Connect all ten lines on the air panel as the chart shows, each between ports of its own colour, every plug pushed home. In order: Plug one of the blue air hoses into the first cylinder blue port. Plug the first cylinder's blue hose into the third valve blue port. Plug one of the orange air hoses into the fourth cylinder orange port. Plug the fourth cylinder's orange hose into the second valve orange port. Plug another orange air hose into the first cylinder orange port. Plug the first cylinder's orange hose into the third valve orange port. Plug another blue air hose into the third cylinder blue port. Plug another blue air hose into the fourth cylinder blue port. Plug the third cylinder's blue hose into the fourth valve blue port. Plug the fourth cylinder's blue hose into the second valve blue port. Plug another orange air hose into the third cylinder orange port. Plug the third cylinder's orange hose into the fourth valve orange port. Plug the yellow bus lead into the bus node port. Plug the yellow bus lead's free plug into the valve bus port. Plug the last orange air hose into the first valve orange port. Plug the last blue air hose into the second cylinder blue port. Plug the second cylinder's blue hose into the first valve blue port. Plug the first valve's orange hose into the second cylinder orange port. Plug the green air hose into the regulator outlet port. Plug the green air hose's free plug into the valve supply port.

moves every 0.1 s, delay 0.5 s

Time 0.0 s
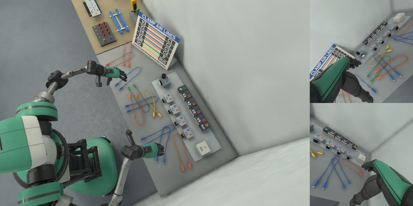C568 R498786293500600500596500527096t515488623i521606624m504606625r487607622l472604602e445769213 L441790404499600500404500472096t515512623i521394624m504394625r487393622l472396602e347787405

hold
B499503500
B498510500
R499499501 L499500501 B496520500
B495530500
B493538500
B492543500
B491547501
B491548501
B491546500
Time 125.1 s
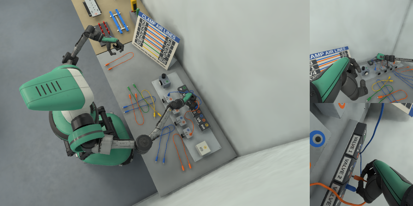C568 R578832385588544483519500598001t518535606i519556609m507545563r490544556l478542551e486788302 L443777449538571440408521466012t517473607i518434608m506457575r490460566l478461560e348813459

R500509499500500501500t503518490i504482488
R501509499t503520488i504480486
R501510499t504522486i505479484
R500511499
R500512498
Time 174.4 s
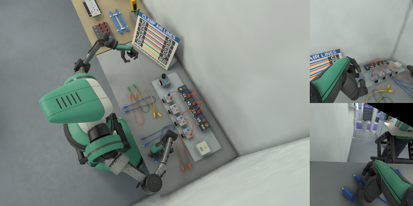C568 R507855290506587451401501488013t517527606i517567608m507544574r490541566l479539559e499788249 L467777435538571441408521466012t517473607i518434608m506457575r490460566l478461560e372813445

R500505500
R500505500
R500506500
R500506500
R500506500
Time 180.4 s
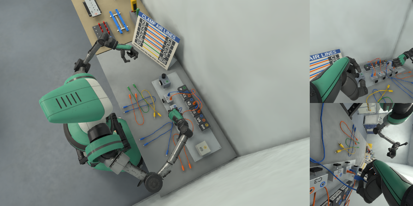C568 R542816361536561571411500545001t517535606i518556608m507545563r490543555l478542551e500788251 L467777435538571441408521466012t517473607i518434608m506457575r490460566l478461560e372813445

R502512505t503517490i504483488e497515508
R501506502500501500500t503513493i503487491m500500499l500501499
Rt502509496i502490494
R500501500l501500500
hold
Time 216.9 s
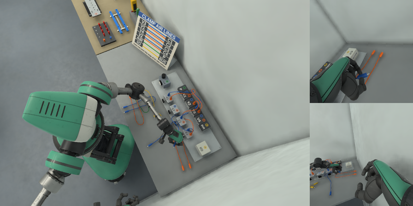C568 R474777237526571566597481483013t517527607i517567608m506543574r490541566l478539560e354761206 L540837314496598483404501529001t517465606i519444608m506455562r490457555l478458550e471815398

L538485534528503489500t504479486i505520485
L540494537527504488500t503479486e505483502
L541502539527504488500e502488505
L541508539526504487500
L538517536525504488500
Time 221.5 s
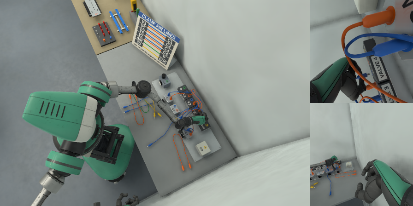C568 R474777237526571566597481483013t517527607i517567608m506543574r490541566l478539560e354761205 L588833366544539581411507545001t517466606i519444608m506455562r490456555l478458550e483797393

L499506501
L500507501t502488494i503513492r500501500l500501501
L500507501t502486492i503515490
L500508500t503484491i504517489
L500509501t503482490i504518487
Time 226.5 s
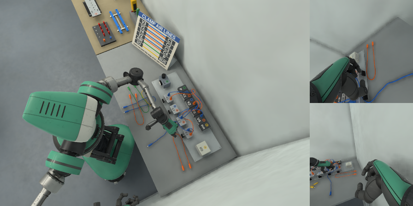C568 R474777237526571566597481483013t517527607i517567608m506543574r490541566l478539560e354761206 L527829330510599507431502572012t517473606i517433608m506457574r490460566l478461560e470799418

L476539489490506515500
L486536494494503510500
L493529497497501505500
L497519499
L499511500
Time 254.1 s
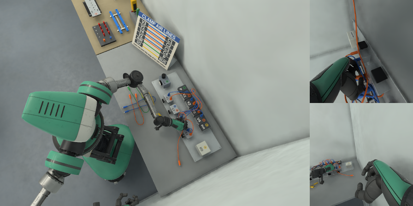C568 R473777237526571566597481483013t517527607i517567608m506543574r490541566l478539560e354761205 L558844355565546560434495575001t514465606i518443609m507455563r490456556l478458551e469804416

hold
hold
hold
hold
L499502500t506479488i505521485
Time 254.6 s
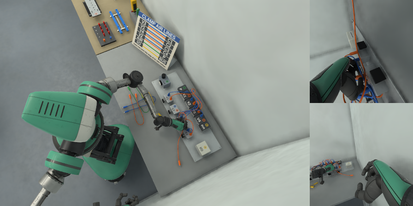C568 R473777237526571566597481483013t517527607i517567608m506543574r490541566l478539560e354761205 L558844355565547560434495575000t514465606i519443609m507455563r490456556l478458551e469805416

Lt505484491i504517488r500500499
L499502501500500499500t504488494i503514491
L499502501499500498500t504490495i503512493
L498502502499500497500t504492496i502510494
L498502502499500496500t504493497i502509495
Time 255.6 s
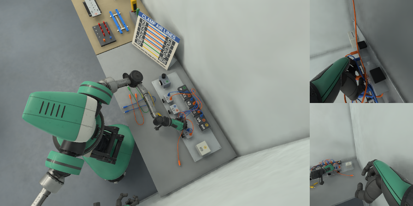C568 R473777237526571566597481483013t517527607i517567608m506543574r490541566l478539560e354761205 L558844355567545559434498575001t515465606i518444609m507455563r490456556l478458551e468805416

Lt503486493i503515491m500501503r500501502l501501502
Lt504479488i505521485
Lt504477485i505523482m500500499l501500500
Lr500499499l500499499
Lm500499498
Lr500499498
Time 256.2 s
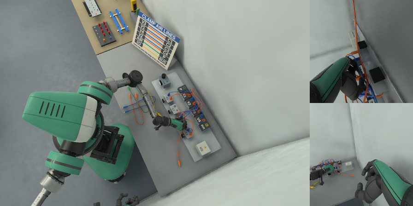C568 R473777237526571566597481483013t517527607i517567608m506543574r490541566l478539560e354761205 L557844355568544559434500575001t516465606i518443610m507455564r490457557l478458551e468805417

L500503501
L500505501
L499507502
L499508502
L499510502
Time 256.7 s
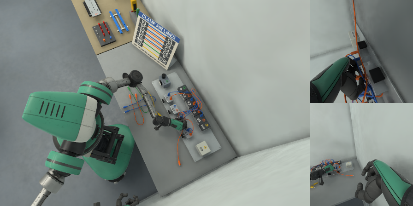C568 R474777237526571566597481483013t517527607i517567608m506543574r490541566l478539560e354761205 L557844355568544559434500575000t516465606i518443610m507455563r490457557l478458552e468805417

L499511501
L499512501500500501500
L499511501
L499513501
L499515501
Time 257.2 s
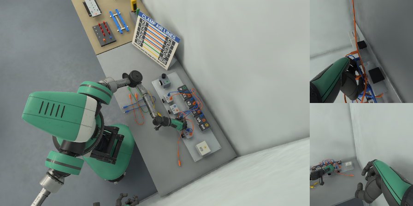C568 R473777237526571566597481483013t517527607i517567608m506543574r490541566l478539560e354761205 L558845355568543559434500575000t515464606i518443610m507455563r490457556l478458551e468806417

L499517501
L502502500500500500500
hold
hold
hold
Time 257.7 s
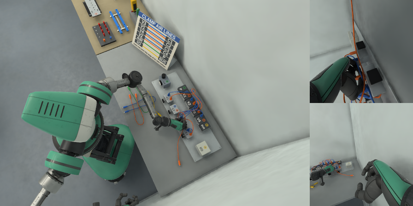C568 R473777237526571566597480483013t517527607i517567608m506543574r490541566l478539560e354761205 L558846355568543559434501575000t514464606i518443610m507455563r490457556l478458551e467806416

hold
hold
L501500500
hold
hold
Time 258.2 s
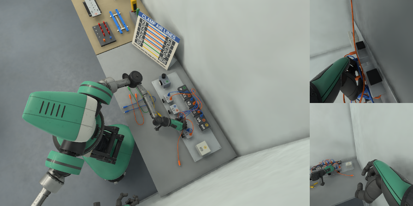C568 R473777237526571566597481483013t517527607i517567608m506543574r490541566l478539560e355761205 L558846355568543559434501575000t513465606i519444610m507455563r490457556l478458551e467807416

hold
hold
L500500500
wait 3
Lt506478486i505522483
Lt505486493i503513489m500501503r500502502l500500501
Lt504500498i500499496m500500506r500504505l501502503
Lt503507501i499490498m500501510r500502508l501502505
Lt503509502i499489499r500501507l500501504
Lt502509502l500501503
Li500497500m499500502l500500502
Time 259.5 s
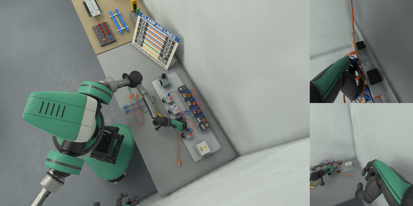C568 R474777237526571566597481483013t517527607i517567608m506543574r490541566l478539560e354761205 L558846355568543559434501575000t514465606i519444610m507455563r490457556l478458551e467806416

Lt501503499r500500501l500500502
Ll500500502
L500498500t500496498i500503499m500500499
L499495499t500491498i501507498m500500497r500500498l501500499
L496488497t501487496i502511495r500500497l501500497
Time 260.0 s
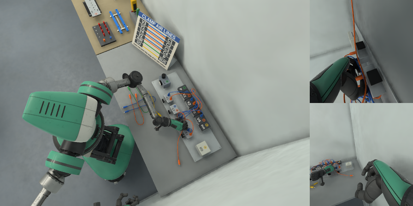C568 R474777237526571566597481483013t517527607i517567608m506543574r490541566l478539560e354761205 L558846355568543559434501575013t517473607i517433608m507456573r490460565l478460557e467806416

L492482494t501489497i502510496m500500497
L487476489t499506502i498494502m500500502r500500502l500500502
L484472483498499502500r500500502l500500502
L483469477495497506500t499509503i498491504
L486467474492494509500m500500501r500500501l500500501
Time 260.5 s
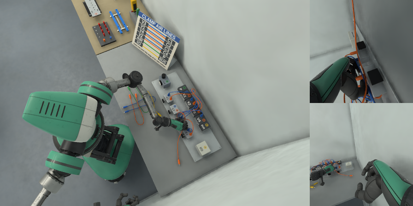C568 R474777237526571566597481483013t517527607i517567608m506543574r490541566l478539560e354761205 L558845355568543559434501575010t518471605i518436607m506456573r490460565l479461559e467806416

L492465471487492513500m500500501
L497467469483490517500e522494466
L499473468481488519500
L500483466479488518500
L500497464478488517500
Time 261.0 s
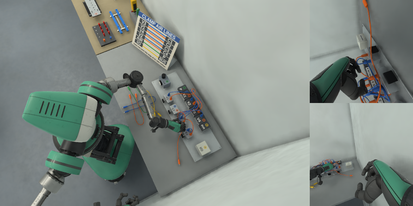C568 R474777237526571566597481483013t517527607i517567608m506543574r490541566l478539560e354761205 L551833348566548558433501574011t517472606i517434607m506457573r491460565l479461559e469805415

L500507463477488516500
L500514462476488515500
L500517462475488514500
L500518462475488512500
L499518463475488511500
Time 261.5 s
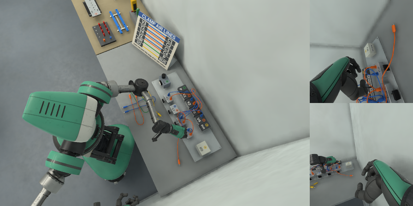C568 R474777237526571566597481483013t517527607i517567608m506543574r490541566l478539560e354761205 L548820331537579548420501560013t517473606i517433608m506457574r491460566l479461559e479803397

L498519464474488510500
L498520465473488509500
L498523468473488507500e484521492
L498528472475489506500
L499532478479491504500
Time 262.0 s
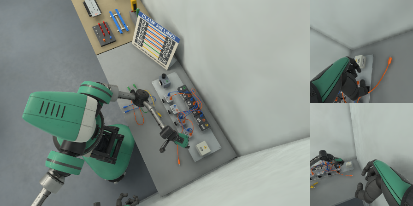C568 R474777237526571566597481483013t517527607i517567608m506543574r490541566l478539560e354761205 L547828309506599513409500541013t517473606i517433608m506457574r491460566l479461559e479809381

L499534484483493503500e485516502
L499531491490495501500e492509507
L499525497495498500500e495505506
L499518500
L500510500
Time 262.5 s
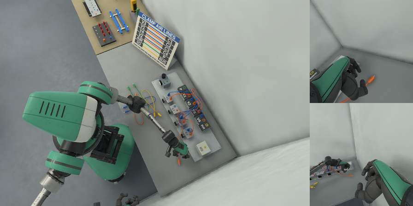C568 R474777237526571566597481483013t517527607i517567608m506543574r490541566l478539560e354761205 L545839290492594467402499520013t517473606i517433608m506457574r491460566l479461559e472819374

L500505500
hold
hold
hold
hold
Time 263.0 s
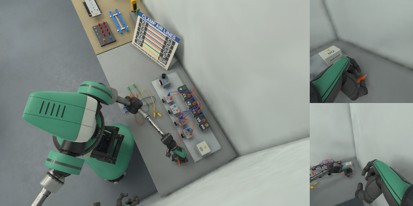C568 R474777237526571566597481483013t517527607i517567608m506543574r490541566l478539560e354761205 L545854284493587450401499513013t517473606i517433608m506457574r491460566l479461559e467824375

L501500501
L502500502500501500500
L502501503
L502501503500501499500
L501503502
L500505500
L500506500
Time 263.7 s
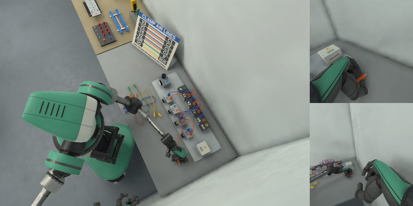C568 R474777237526571566597481483013t517527607i517567608m506543574r490541566l478539560e354761205 L545855285493587451401500514013t517473606i517433608m506457574r491460566l479461559e467824375

L500506500
L500505500
L500505500
L500505500
L500506500
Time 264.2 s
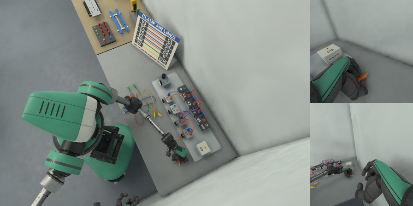C568 R474777237526571566597481483013t517527607i517567608m506543574r490541566l478539560e354761205 L546857285493587451401500515013t517473606i517433608m506457574r491460566l479461559e467824376

L500506500
L500506500
L500499500
hold
Li500501500
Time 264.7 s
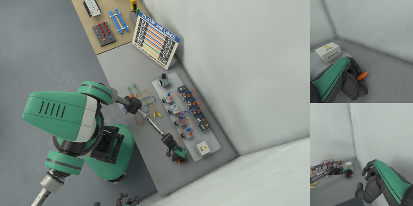C568 R474777237526571566597481483013t517527607i517567608m506543574r490541566l478539560e354761205 L546860285493587451401500515013t517473606i517433608m506457574r491460566l479461559e466825375

hold
hold
hold
L499500500t500495500i500505500
hold
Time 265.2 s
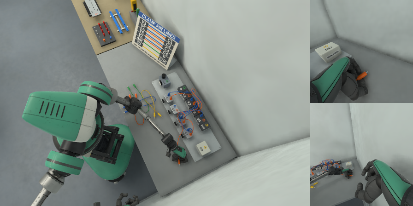C568 R474777237526571566597481483013t517527607i517567608m506543574r490541566l478539560e354761205 L546860285493587451401500515013t517473606i517433608m506457574r491460566l479461559e466825375

Li500505500
Lt500498500i501506500
hold
Lt500498500i501506500
Lt501498498i501505497
L500501500t501488494i502512492m500500497r500500498l500500498
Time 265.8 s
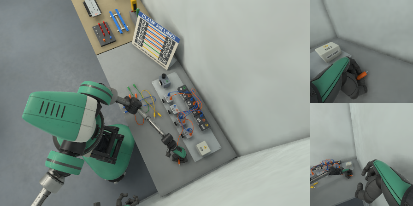C568 R474777237526571566597481483013t517527607i517567608m506543574r490541566l478539560e354761205 L546860285493587451401500515006t517469606i518437608m506457574r491460566l479461559e466825375

Lt502480488i504519486r500500497
L500501500t503479488i505520486m500500497l501500497
L500502501m500500497r500500497
Lt503481490i504519488m500500497r500500497l501499498
Lt503480489i504520487m500500497l500500498
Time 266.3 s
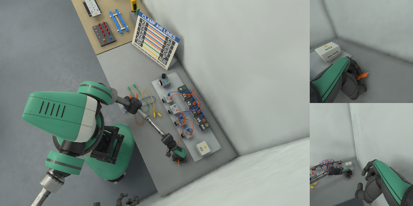C568 R474777237526571566597481483013t517527607i517567608m506543574r490541566l478539560e354761205 L546860285493587451401500515002t518467606i519443608m506457574r491460566l479461559e466825375

L500502500t504479487i505521485m500500497r500500497l500500498
L500502500m500500497l500500498
Lm500500497r499500497l500499498
hold
Lm500499498r500499498l500499498
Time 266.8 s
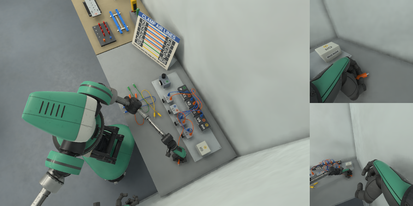C568 R473777237526571566597481483013t517527607i517567608m506543574r490541566l478539560e354761205 L546860285493587451401501515000t517465605i519444608m506457569r491460561l479460555e466825375

hold
L500499500
L500497500t504478487i505522484m500499499r499498499l500499499
L501491501t504480488i505520485
L502483503502501500500t503484491i504517489m500499498
L505473507506503499500t503488494i503513492r500499499l500499499
L509465512512505498500t502489495i502512493r500499499
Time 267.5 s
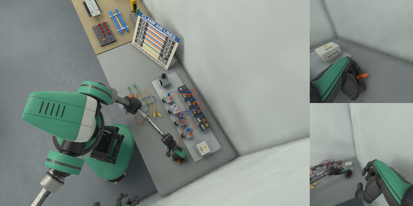C568 R473777237526571566597481483013t517527607i517567608m506543574r490541566l478539560e354761205 L546860285493587451401501515000t517465606i518444608m506456564r490459557l479459552e466825375

L514460519518506496500t502487494i503514492
L518456525523508494500t502486492i501515490m500500501l500501501
L520455528527509493500t504483490i499516489
L521455529528510492500t505481489i503518487
L521456530528509491500t505479487i504520485
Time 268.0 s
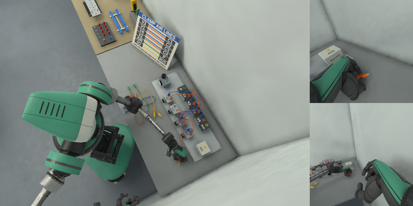C568 R474777237526571566597481483013t517527607i517567608m506543574r490541566l478539560e354761205 L547854287493589454401500517001t517465606i518444609m506454562r490458556l478458551e469823376

L521457531527509490500t504480488i504519486
L522461533527510489500t503484492i503516490m500500499l501499499
L524469536527510488500t503489494i502512493r500499499
L526479540526509487500r500499500
L527490544525509486500t503487494m500500501l500501500e503488522
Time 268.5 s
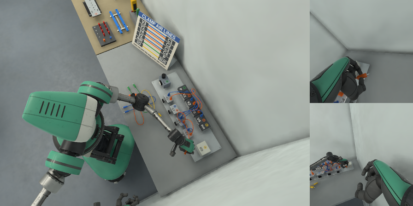C568 R474777237526571566597481483013t517527607i517567608m506543574r490541566l478539560e354761205 L556832301499600494405501531001t516465606i518444609m506454562r490457555l478458551e481806375

L529498546525510485500i500513492r500500501
L530503547524510484500t502488494i499512493
L528510546523509484500t503486492i500514491l501500501
L526518543521509484500t504484491i503515490
L523525537518508486500t504482490i503517488m500501500
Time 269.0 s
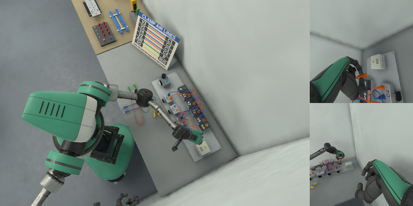C568 R474777237526571566597481483013t517527607i517567608m506543574r490541566l478539560e354761205 L569813321521589540412500547001t516466606i521445609m506454561r490456555l478457550e487792377

L518530529514506488500t504480488i503519486
L514530521509504492500t504478487i505520485
L511527515t504477486i505521484
L508519510501501499500t504479487i505520485
L504512505t504483491i504517489m500499499r500500499l500500499
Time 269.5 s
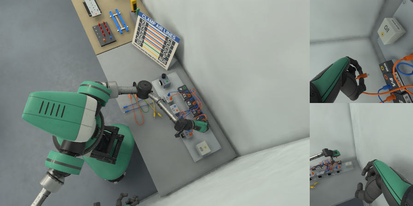C568 R474777237526571566597481483013t517527607i517567608m506543574r490541566l478539560e354761205 L585815346550556566421500561001t516465606i520444609m506454562r490456556l478458551e485793391

L502506503t503488493i503513492l500499499
Lt502489494i502511493
L500500500
Li501512493m500501501l500501501
hold
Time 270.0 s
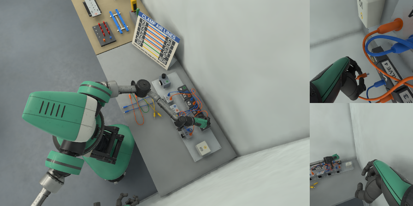C568 R474777237526571566597481483013t517527607i517567608m506543574r490541566l478539560e354761205 L593828357560539569425499566000t516465606i518444609m506455562r490456556l478458551e482798395

hold
hold
hold
L500496500
L499492500
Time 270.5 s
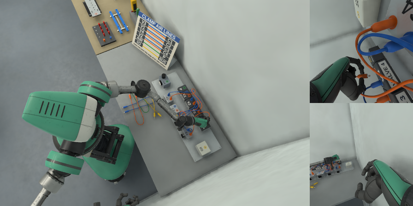C568 R474777237526571566597481483013t517527607i517567608m506543574r490541566l478539560e354761205 L593830358560539569425499566001t515466607i523445609m506454562r490456555l478458550e482799395

L498485498498499501500e503492502
L497478495496497502500e505489500
L493469486493494505500t503487493i502512492
L488466476489492509500
L483467465484489512500t503486493i502514491
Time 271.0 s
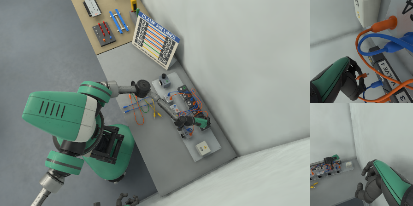C568 R474777237526571566597481483013t517527607i517567608m506543574r490541566l478539560e354761205 L593829358560539569425499566001t516466606i518445609m506455562r490456555l478458551e482798395

L478475457480486514500t503484491i500516489
L474484451478485514500t504482489i501517487
L473492449477484513500t504480488i504519487
L473501451476484511500t503484491i503515490
L473508453475485510500t502488494i502511493m500499499l501499499e498500472
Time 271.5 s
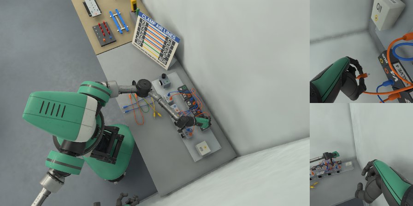C568 R474777237526571566597481483013t517527607i517567608m506543574r490541566l478539560e354761205 L590817352552551569420500560001t517466607i522445609m506455563r490456555l478458551e485793392

L475519457475485508500l501500500e496508480
L478528461475485507500t502487494i500513492
L479539465474485506500t503488494i497511493m500500501
L481542467474485504500
L481544469474485503500
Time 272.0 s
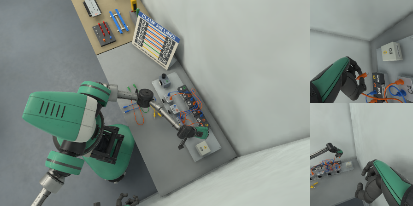C568 R474777237526571566597481483013t517527607i517567608m506543574r490541566l478539560e354761205 L576812327521584551407501537001t517466606i519445609m506455563r490456555l478458551e487789373

L481542470475486501500
L482539473478487500500
L485534478481489500500
L489529484486492499500
L492524489491495499500e490513502
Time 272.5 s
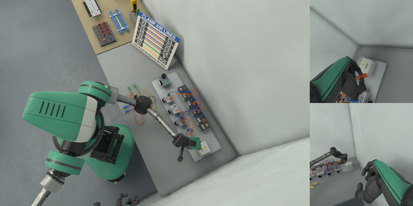C568 R474777237526571566597481483013t517527607i517567608m506543574r490541566l478539560e354761205 L564829305502599510400501510001t517466607i518445609m506454562r490456555l478458550e483799366

L496521494495497499500
L499519498
L499517499
L500513500
L500509500
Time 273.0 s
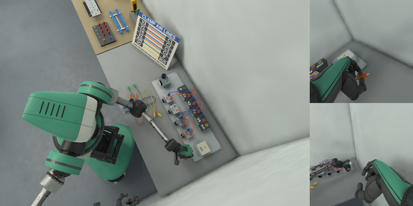C568 R474777237526571566597481483013t517527607i517567608m506543574r490541566l478539560e354761205 L556848291503597474401500488001t517466607i518445609m506454563r490456555l478458550e475814365

L500506501
L500503500499500500500
hold
hold
hold
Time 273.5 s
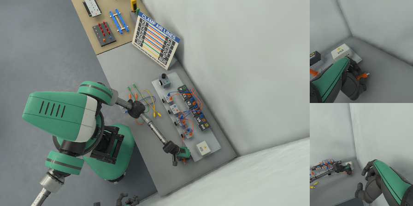C568 R474777237526571566597481483013t517527607i517567608m506543574r490541566l478539560e354761205 L555858289505595470401501486001t517466607i519445609m506454563r490456555l478458550e472817365

Lt501494497i501506497
Lt499500500i500501500
Lt500501500i500499500
Lt500502500i500499500
Lt501503500i500498499
Lt501503500i500498499
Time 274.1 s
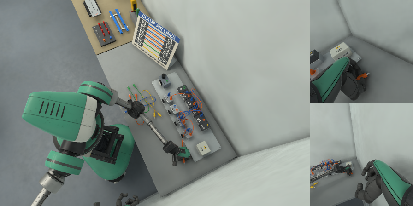C568 R474777237526571566597481483013t517527607i517567608m506543574r490541566l478539560e354761205 L555859289505595469401501486001t517466607i519445609m506454563r490456555l478458550e472818365

Lt500506500i499492499m500501504r500502504l500501503
Lt500504500i499494499m500501506r500501503
Lt500501500m500500506r500502506l501502506
Lt500497500m500500506r500501504l501501503
Lm500501505r500500504l500500502
